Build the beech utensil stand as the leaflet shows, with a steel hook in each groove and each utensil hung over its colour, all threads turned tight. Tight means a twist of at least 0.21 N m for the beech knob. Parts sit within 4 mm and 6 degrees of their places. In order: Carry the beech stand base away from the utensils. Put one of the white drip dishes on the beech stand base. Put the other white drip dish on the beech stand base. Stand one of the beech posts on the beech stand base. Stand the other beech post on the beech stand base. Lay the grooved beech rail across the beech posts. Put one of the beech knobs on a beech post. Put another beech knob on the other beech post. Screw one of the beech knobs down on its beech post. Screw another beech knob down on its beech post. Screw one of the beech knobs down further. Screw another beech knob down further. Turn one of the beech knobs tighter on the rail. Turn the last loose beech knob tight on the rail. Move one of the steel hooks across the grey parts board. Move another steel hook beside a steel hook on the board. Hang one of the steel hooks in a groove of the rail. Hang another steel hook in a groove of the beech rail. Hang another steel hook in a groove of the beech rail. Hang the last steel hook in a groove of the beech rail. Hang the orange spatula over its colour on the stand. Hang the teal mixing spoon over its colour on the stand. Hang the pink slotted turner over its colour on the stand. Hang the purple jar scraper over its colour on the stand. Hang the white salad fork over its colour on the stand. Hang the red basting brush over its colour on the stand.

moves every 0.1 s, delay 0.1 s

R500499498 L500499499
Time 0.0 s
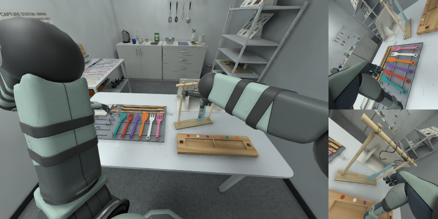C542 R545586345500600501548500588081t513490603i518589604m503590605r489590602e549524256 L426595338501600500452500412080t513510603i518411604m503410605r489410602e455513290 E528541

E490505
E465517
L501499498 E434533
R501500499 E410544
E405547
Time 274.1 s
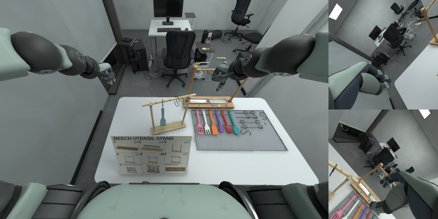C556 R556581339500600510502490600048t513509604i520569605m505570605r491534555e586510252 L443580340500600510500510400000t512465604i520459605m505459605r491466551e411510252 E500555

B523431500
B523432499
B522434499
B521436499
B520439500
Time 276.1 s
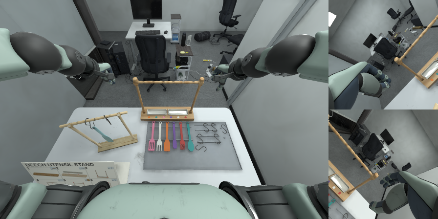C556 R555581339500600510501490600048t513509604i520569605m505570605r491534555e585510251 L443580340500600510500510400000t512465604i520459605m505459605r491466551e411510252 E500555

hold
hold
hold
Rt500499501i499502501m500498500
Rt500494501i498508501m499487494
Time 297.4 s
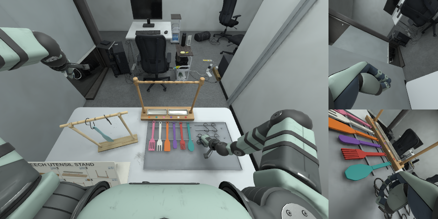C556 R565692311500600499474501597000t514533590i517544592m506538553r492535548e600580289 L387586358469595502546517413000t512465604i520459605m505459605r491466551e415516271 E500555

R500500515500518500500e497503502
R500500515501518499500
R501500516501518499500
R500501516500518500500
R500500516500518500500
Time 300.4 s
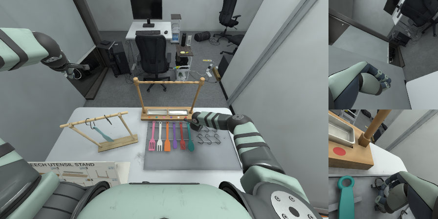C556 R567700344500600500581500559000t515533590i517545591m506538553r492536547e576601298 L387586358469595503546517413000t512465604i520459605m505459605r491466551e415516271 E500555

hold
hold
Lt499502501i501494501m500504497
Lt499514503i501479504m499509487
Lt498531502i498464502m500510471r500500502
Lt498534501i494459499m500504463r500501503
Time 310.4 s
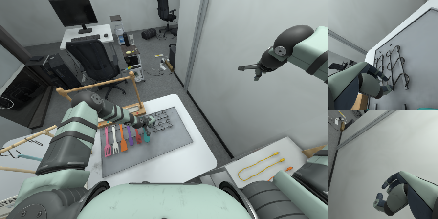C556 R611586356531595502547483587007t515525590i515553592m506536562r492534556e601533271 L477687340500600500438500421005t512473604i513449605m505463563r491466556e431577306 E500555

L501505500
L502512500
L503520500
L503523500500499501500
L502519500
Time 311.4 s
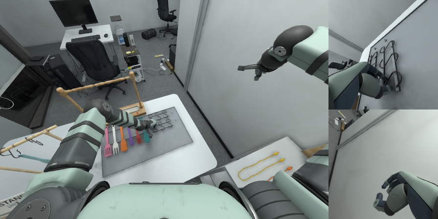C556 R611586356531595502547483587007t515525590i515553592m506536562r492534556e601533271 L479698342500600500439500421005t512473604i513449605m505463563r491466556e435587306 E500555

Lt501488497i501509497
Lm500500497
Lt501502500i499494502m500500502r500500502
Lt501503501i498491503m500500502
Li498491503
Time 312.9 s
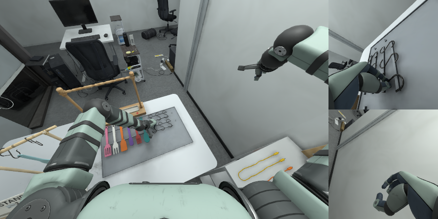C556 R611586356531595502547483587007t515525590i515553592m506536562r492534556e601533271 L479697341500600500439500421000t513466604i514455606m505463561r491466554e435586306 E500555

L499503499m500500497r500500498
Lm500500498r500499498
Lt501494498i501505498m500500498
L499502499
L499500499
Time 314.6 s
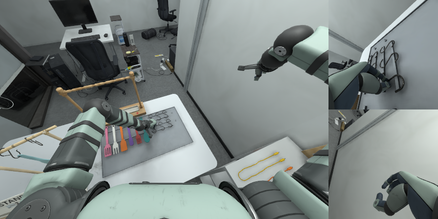C556 R611586356531595502547483587007t515525590i515553592m506536562r492534556e601533271 L479696341500600500439500421000t513466604i514456606m505463558r491465551e434585306 E500555

L501480499
L502477498
L504476495
L506476493t502494499e495480500
L508477492
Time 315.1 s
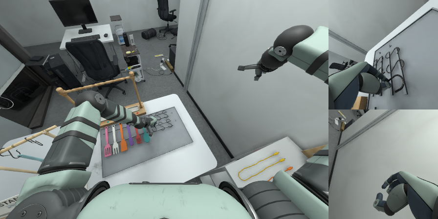C556 R611586356531595502547483587007t515525590i515553592m506536562r492534556e601533271 L481685339499600500439500421000t513466604i514456605m505463558r491465551e433575307 E500555

L509478492
L509477493
L506474494
L500467496
L492463498501501500500
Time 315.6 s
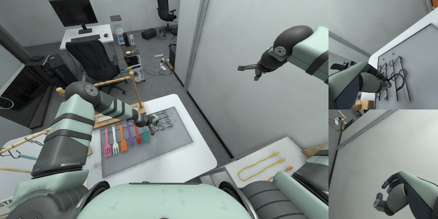C556 R611586356531595502547483587007t515525590i515553592m506536562r492534556e601533271 L484671337499600500439500421000t514465605i514456606m505463558r491465551e432563306 E500555

L477464500502503501500
L462467501503505502500
L455469502503506503500
L454470502504507503500e465476478
L455470502504507503500e465479475
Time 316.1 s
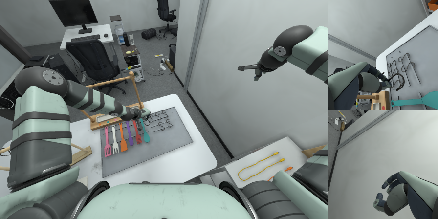C556 R611586356531595502547483587007t515525590i515553592m506536562r492534556e601533271 L466654338496600506432502427000t514465605i514456606m505463558r491465551e417547297 E500555

L454470502504506503500
L455470502504506503500
L455470502504507503500
L455470502504507503500
L454469502504506503500
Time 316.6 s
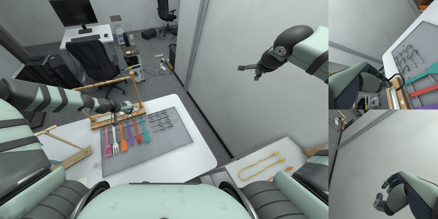C556 R611586356531595502547483587007t515525590i515553592m506536562r492534556e601533271 L442638340492599515423503436000t514465605i514456606m505463558r491465551e401536281 E500555

L455470502504506503500
L455470503504507503500
L455470502504507504500
L455470502504506504500e488494477
L455470502504506503500
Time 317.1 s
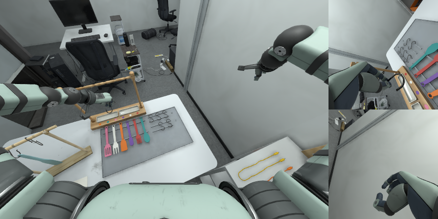C556 R611586356531595502547483587007t515525590i515553592m506536562r492534556e601533271 L418622343488596524416503446000t514465605i514456606m505463558r491465551e393531266 E500555

L455470502504506503500
L454470502504506503500
L455470502503506503500
L455470502504507504500
L456469502504507504500
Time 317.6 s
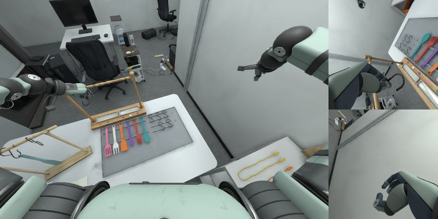C556 R611586356531595502547483587007t515525590i515553592m506536562r492534556e601533271 L393606345486594532410502456000t514465605i514456606m505463558r491465551e390530258 E500555

L455470502504506503500
L457474502504506503500
L464492504503505503500t500494498
L474510506502504502500
L486518506
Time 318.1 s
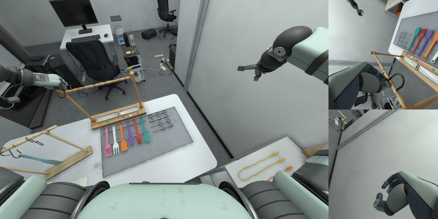C556 R611586356531595502547483587007t515525590i515553592m506536562r492534556e602533271 L373599348486591539406500466000t513465605i514456606m505463558r491465551e387537261 E500555

L495515504
L501507500
L502501498
hold
hold
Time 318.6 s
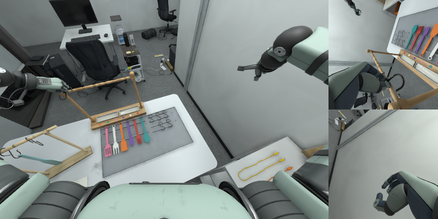C556 R611586356531595502547483587007t515525590i515553592m506536562r492534556e601533271 L372603349486591540406500466000t513465605i514456606m505463558r491465551e385540263 E500555

hold
hold
L502499499
hold
L502499498
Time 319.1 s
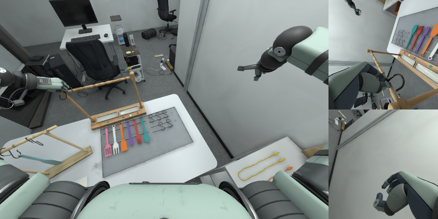C556 R611586356531595502547483587007t515525590i515553592m506536562r492534556e602533271 L372603349486591540406500466000t513465605i514456606m505463558r491465551e386540262 E500555

hold
hold
hold
L503496494
L506495488
L514498482499501500500
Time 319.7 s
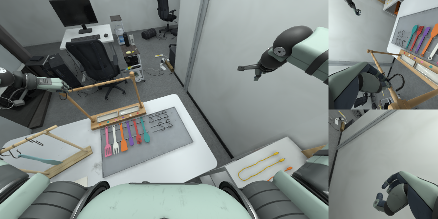C556 R611586356531595502547483587007t515525590i515553592m506536562r492534556e602533271 L373603348486591540406500466000t513465605i514456606m505463558r491465551e386538260 E500555

L521505481498502500500
L528519488497503500500
L532532497495504499500e503505512
L534539502494505499500
L534539503494505499500
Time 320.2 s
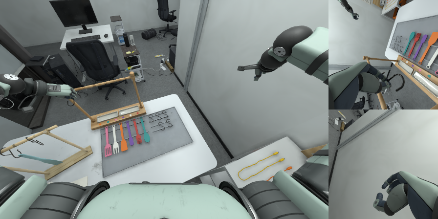C556 R611586356531595502547483587007t515525590i515553592m506536562r492534556e601533272 L385612343488593535404499471000t513465605i514456606m505463558r491465551e388536263 E500555

L534538502495504499500
L534538500495504499500
L534538500495505499500
L534538501495505499500
L533538502495505499500
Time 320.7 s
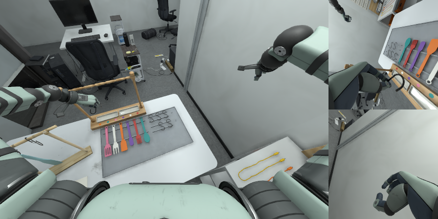C556 R611586356531595502547483587007t515525590i515553592m506536562r492534556e601533271 L403633344492596526402498479000t513465605i514456606m505463558r491465551e392543276 E500555

L533539502494505499500
L533539502495504499500
L533538502495504499500
L533538502495505499500
L534538501495505499500
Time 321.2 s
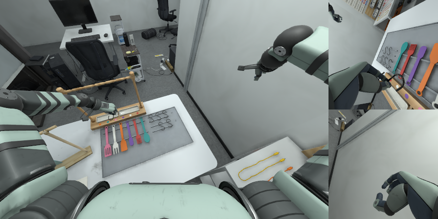C556 R611586356531595502547483587007t515525590i515553592m506536562r492534556e601533271 L421655345496599516401498488000t513465605i514456606m505463558r491465551e400557290 E500555

L533538501495504499500
L533538502495504499500
L533538502495505499500
L533538501495505499500
L531535501496504499500
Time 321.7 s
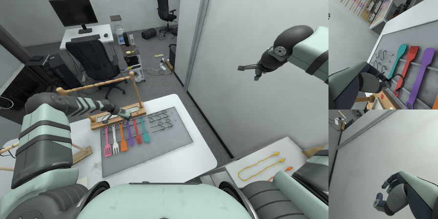C556 R611586356531595502547483587007t515525590i515553592m506536562r492534556e601533271 L439676346499600506400499497000t513465605i514456606m505463558r491465551e412576300 E500555

L527530501496504499500
L520522501497503499500
L511513500
L504505500500500500500
L501501499
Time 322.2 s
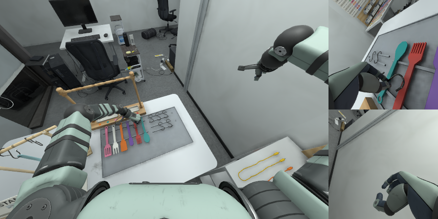C556 R611586356531595502547483587007t515525590i515553592m506536562r492534556e601533270 L450689346500600500400500502000t513465605i514456606m505463558r491465551e419589301 E500555

hold
hold
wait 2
L498498498
hold
hold
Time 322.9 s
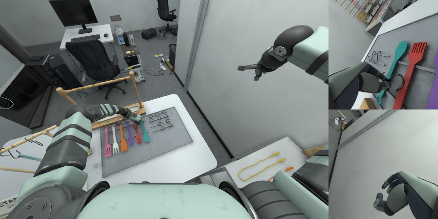C556 R611586356531595502547483587007t515525590i515553592m506536562r492534556e601533271 L450689346500600500400500501000t513465605i514456606m505463558r491465551e419589301 E500555

hold
L501505499
L502512500
L502517500
L501518500500499500500
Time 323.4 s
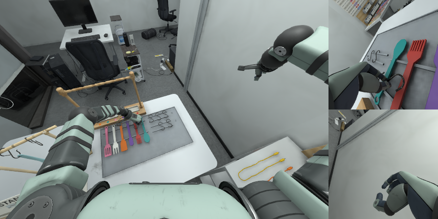C556 R611586356531595502547483587007t515525590i515553592m506536562r492534556e601533271 L450693347500600500400500501000t513465605i514456606m505463558r491465551e421595300 E500555

L501515499
L500510498
hold
Lt500497499i501504499
hold
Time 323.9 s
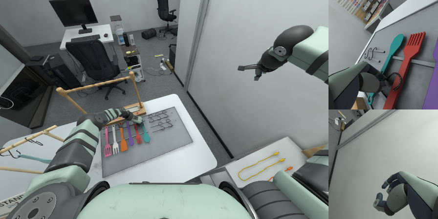C556 R611586356531595502547483587007t515525590i515553592m506536562r492534556e601533271 L450698347500600500400500500000t513464604i515457605m505463558r491465551e423601299 E500555

hold
L500495498
L500488498i500505498
L499480499
L499476497
L499475493
